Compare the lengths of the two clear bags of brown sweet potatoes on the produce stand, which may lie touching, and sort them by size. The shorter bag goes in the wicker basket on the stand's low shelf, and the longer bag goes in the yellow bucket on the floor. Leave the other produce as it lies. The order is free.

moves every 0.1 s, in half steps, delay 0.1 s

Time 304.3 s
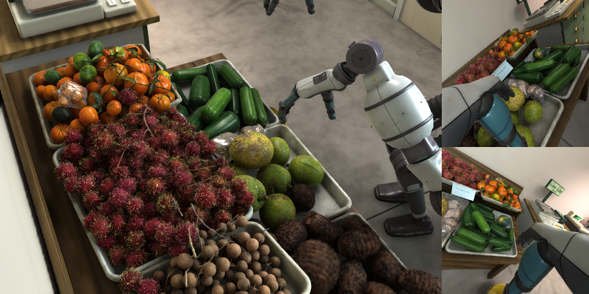C545 R561716627500600500400500501119t521486652i530630654m506630655e607687738 L565741521500600499600500499119t521514652i530370654m506370654e657752453

hold
Lt500502500i500497499m500499500
Lt500510496i500488494m500493496
Lt499519490i500478486m500483489
Lt501524485i500474480m500479486
Lt499522483m500479484
Lt501513487m500489489
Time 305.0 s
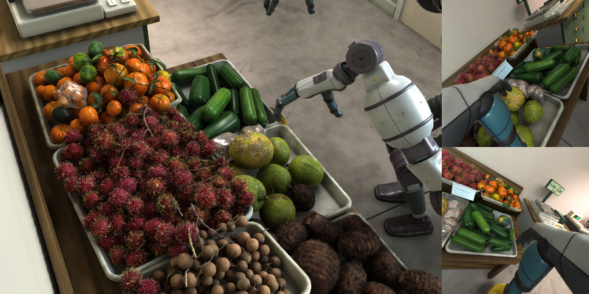C545 R561716627500600500400500501119t521486652i530630654m506630655e607687738 L566742521500600499600499499119t521538638i530345636m506349641e657752453

Lt503507492i500495494m500491491
Lt500502496i500498497m500495495
hold
Rt500498500i500503499m500501500
Rt500490496i500512494m500507496
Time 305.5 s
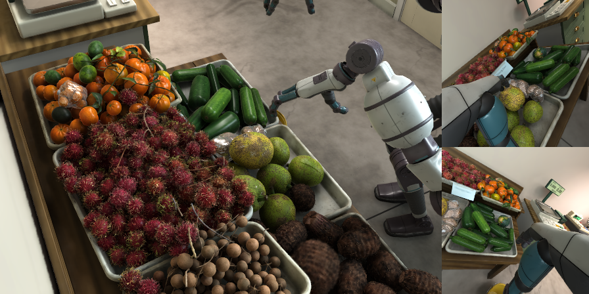C545 R561716627500600500400500501119t521485651i530631653m506631654e607687738 L566742521501600499600499499119t521544630i530340630m506340632e657752453

Rt499481490i500519489m500514491
Rt500476484i500524482m500523483
Rt501479484i500521482m500524482
Rt501486488m500516487
Rt497493493i500506493m500508492
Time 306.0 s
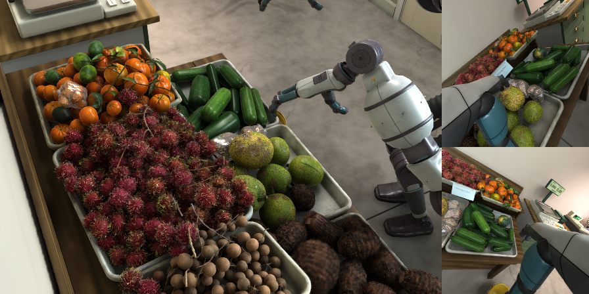C545 R561716627500600500400500501119t522458634i530658634m506658635e607687738 L566742521501600499600499499119t521544630i530340630m506340632e657752453

Rt498497496i500502497
Rt500500498i500498500m500499500 Lt501500500
R490506488500494502500t502504502i500493506m500495505 L486500494502502506500t501496503i500504504m500504504
R476514472502488506500t501507507i500490509m500491508 L466502482504504514500t501493508i500507507m500507507
R462524454504480510500t500510510i500489510m500489510 L444506470506506522500t500489510i500510510m500510510
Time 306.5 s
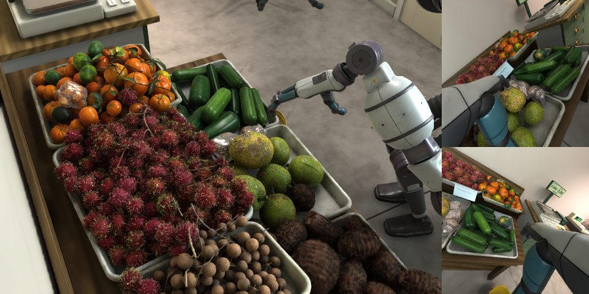C545 R559717624498600500400498497119t521459633i530654636m506655636e605688736 L562742520496600501600504497119t521541633i530343634m506343635e659753453

R451532438504472514500t500511509i500489509m500489510 L426506461506508530500t500493507i500501501m500501501
R445536432504470516500t500512508i500489509m500489509 L418510459508508534500t500495502i500505502m500503501
R445536432504470516500t501509506i500495504m500495504 L416516461508508534500t500503498i500503502m500503501
R445536432504468516500i500495503m500495503 L420530467506506532500t500499501m500505504
R443536432502468516500t500503502i500497502m500496503 L428542475506506526500i500502503m500504504
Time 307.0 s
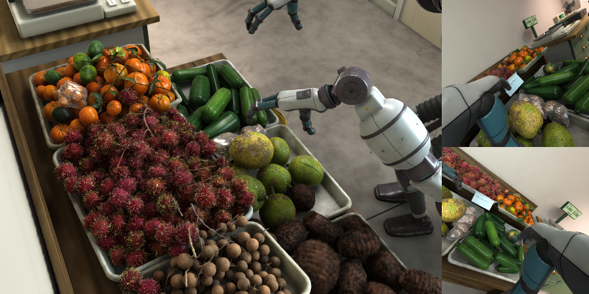C545 R544726607485599503406487470119t522474645i530641647m506642647e597694726 L540745511470595508595531491119t521535639i530350640m506350640e665764457

R443538434502470516500t500503501m500496502 L446550488504504518500t500497502i500502502
R443536434504470516500t500500501i500499500m500499500 L464548498t500496502i500505502m500502500
R445536434504468516500t500502499i500494502m500497501 L482536502t500502499i500501501m500500501
R445534434502468516500t500496497i500499500m500500501e480522464 L492516502t500501500i500501500m500499500
R445536434502468516500t500502501i500502499m500501500e482522466 Lt500496502i500504503m500503502
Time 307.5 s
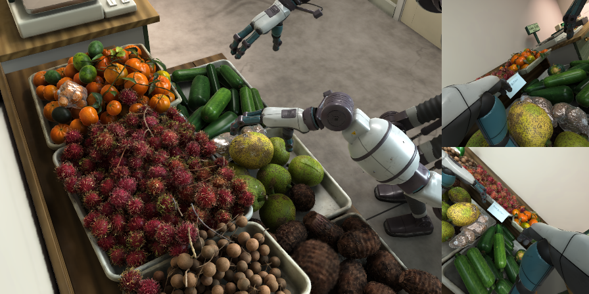C545 R527736588470596500422476442119t522475645i530636649m506638650e591701715 L531755509463592511592538490119t521533641i530354642m506352643e667771461

R443536434502468518500t500508504i500500499m500500499 Lt500499500i500499500m500501500
R447534436502470516500t500516506i500495502m500497500
R450532442502472514500t500520505i500490504m500494501 Li500497498m500498499
R458526452502476512500t500495498i500504499m500502500 Lm500499500
R466520462500482510500i500506498m500503500
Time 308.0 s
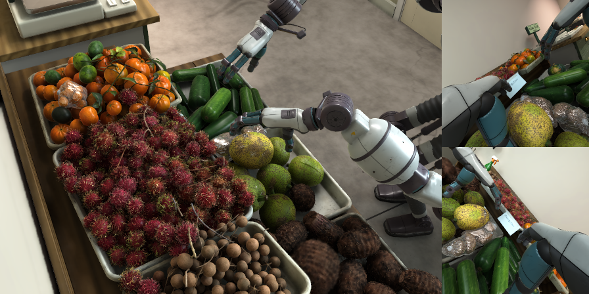C545 R514744573461592495441471425119t522492651i530631651m506635650e586705705 L531755509463592511592538490119t521531641i530353642m506352643e667771462

R478512476500488508500i500507498
R490506490
hold
hold
L490524506
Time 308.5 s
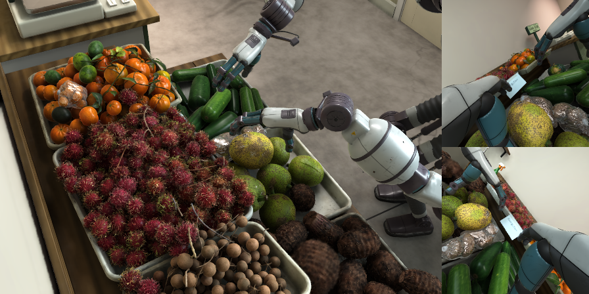C545 R511745570458590493446469422119t522478647i530638649m506639650e585707702 L531755509463592511592538490119t521531641i530353642m506352643e667771461

L478548510
L476554512
L478546508
L484538506
L488532504
